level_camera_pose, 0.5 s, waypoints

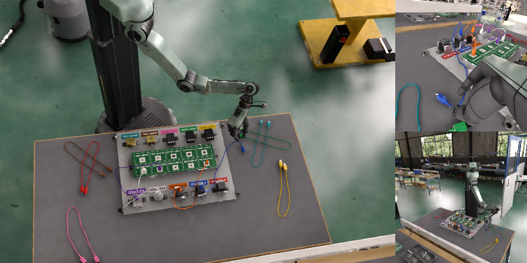R 379 1892 1021, 25 89 -37, -80 -2 -60, 12, tips 19 34 149, 21 78 150, 8 53 90, -13 49 80. Base. Camera 2754, 7 87 48, 100 -8 0
R595973505525589463420498440012t500500500i500500500m500500500r500500500 B500500500

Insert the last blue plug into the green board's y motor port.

R595978506525572435406500465011t500499500r500500499
